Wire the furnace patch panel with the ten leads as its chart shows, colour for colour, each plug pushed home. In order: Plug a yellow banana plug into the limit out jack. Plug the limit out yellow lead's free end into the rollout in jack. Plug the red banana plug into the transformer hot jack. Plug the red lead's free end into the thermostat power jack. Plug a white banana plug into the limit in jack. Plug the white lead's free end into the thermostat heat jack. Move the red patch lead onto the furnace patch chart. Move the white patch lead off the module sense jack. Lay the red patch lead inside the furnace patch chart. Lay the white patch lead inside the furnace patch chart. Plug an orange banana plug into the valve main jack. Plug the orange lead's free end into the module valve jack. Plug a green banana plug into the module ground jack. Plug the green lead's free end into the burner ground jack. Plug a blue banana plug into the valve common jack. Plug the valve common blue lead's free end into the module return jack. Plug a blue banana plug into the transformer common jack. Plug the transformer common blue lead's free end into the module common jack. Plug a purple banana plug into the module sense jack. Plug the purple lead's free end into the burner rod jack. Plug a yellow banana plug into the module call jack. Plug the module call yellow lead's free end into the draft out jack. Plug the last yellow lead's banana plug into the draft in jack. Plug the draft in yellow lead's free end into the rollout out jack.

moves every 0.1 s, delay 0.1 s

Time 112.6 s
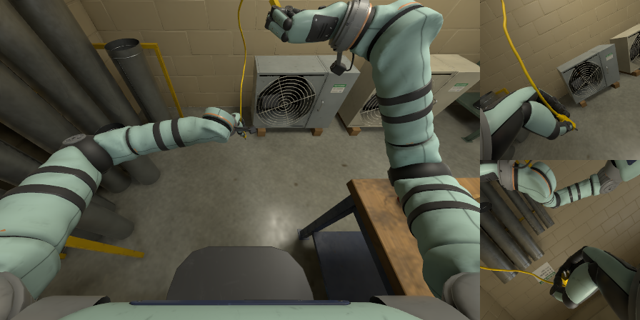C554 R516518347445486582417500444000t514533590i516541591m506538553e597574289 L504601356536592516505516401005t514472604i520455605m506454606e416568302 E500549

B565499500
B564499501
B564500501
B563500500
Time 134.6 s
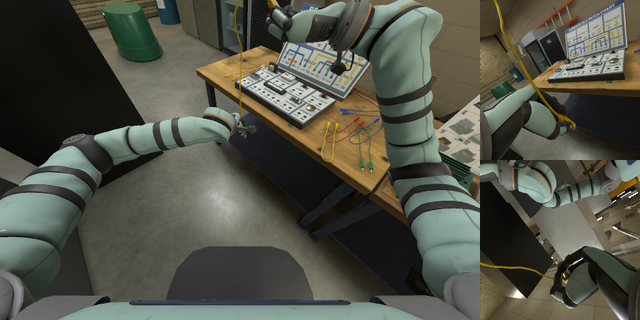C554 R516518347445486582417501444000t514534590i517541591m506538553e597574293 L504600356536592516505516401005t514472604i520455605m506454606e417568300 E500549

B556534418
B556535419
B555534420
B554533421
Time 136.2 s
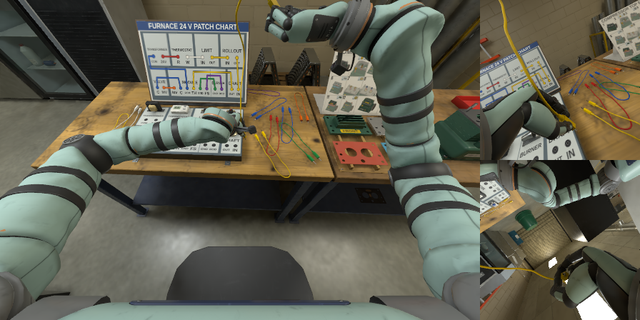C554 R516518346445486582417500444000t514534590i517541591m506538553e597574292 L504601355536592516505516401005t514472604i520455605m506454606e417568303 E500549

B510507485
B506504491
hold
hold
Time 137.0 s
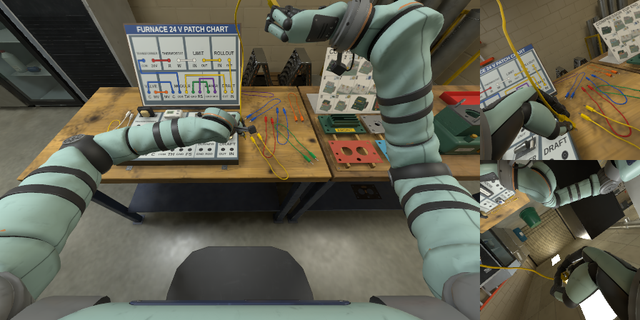C554 R516518347445486582417500444000t514534590i517541591m506538553e597574293 L504600356536592516505516401005t514472604i520455605m506454606e417568305 E500549

B505499500
B515498500
B527497500
B538495501
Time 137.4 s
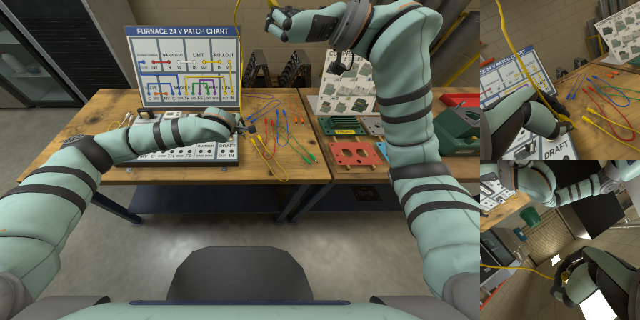C553 R516517347445485582417501444000t514534590i517541591m506538553e597574294 L504600357536592517505516401005t514472604i520455605m506454606e417568306 E500549

B547494501
B552493501
B554493501
B553493501
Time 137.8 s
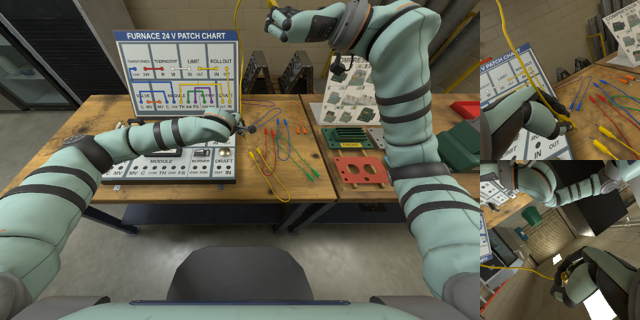C554 R516518347445486582417500444000t514534590i517541591m506538553e596574289 L504601356536592516505515401005t514472604i520455605m506454606e416568302 E500549

B549494501
B543495501
B533496501
B522497500
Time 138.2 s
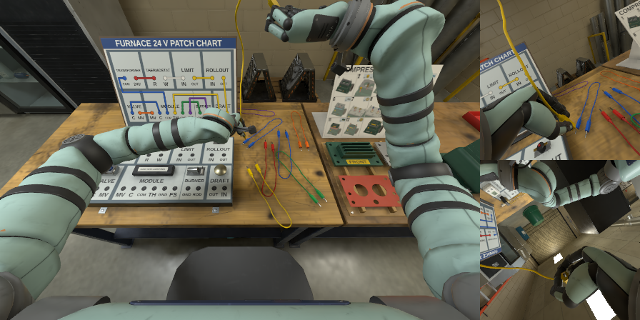C554 R516518346445486582417500444000t514534590i517541591m506538553e597574289 L504601355536592516505516401005t514472604i520455605m506454606e416568302 E500549

B510499500
hold
hold
hold
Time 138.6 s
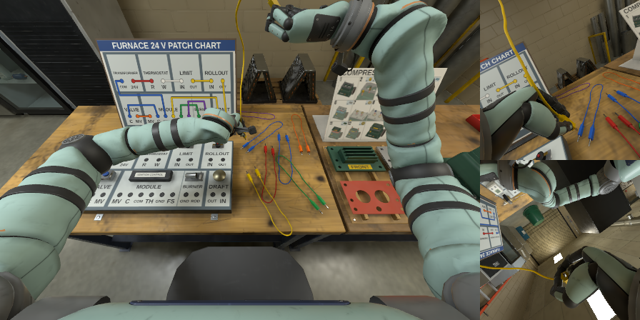C554 R516517346445485582417501444000t514534590i517541591m506538553e597574292 L504600355536592517505516401005t514472604i520455605m506454606e416568305 E500549

hold
hold
hold
hold
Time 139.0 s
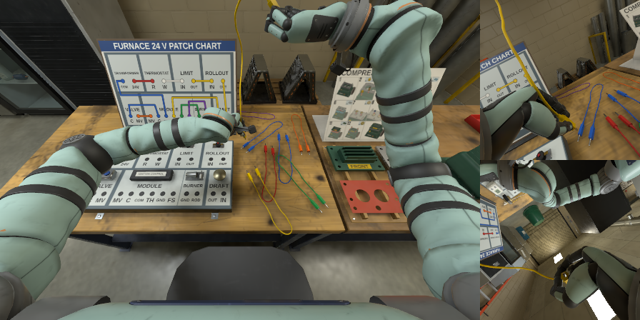C554 R516518347445486582417500444000t514534590i517541591m506538553e597574292 L504601356536592516505516401005t514472604i520455605m506454606e417568305 E500549

hold
hold
R499499499
hold
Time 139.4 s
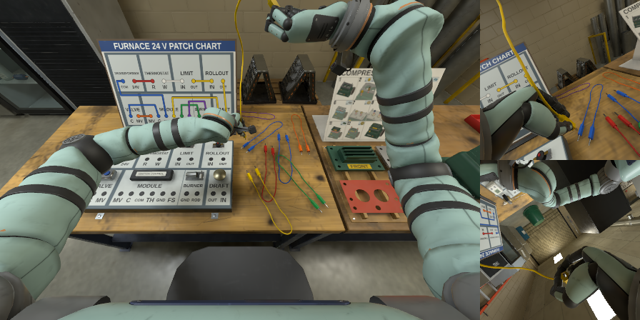C554 R516518347445485582417501444000t514534590i517541591m506538553e597574293 L504600356536592517505516401005t514472604i520455605m506454606e417568305 E500549

hold
hold
hold
hold
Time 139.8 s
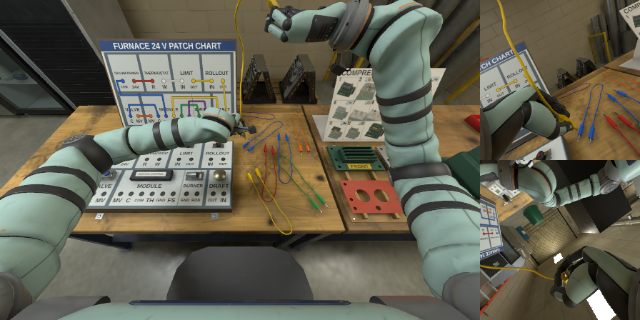C554 R516518347445486582417500444000t514534590i517541591m506538553e597574293 L504601356536592516505516401005t514472604i520455605m506454606e417568305 E500549

R499503500 L494498498500500501500
R498509502 L487499496
R497517504 L477499494500500503500
R496526507 L467498491500501505500
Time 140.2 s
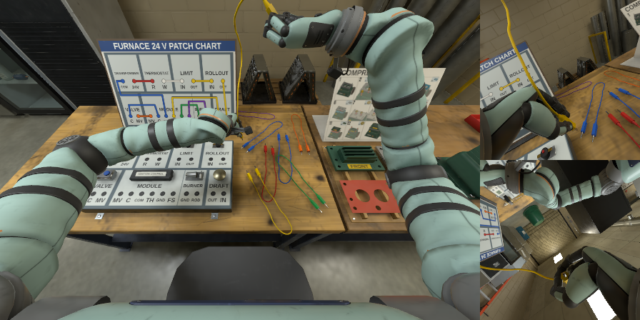C554 R515521348445485582417500444000t514534590i517541591m506538553e596576292 L500601355534592516504516401005t514472604i520455605m506454606e414568304 E500549

R495533509 L458498489499501505500i499506498m499508496
R495537510 L453498488499501506500t500486496m499509496e463486483
R495538511 L451498488499501507500t501484494i498507497m499510495
R495538511 L451498487499501507500i498507497
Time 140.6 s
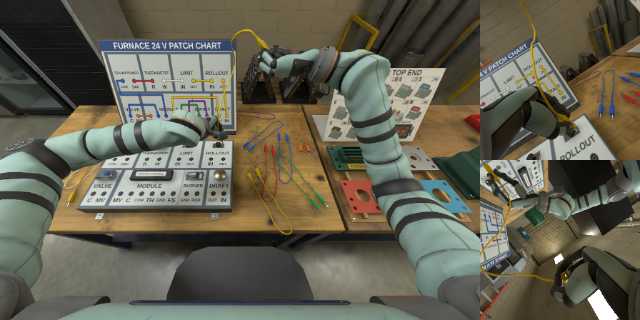C554 R514537353444485582417500444000t514534590i517541591m506538553e593586288 L481600351526595516502516401004t514471604i520455605m505454606e400564298 E500549

R495539511 L451498487499501507500t501484494
R495539511 L452499488499501506500
R495538510 L456501489500500505500
R495539510 L462505490500500504500
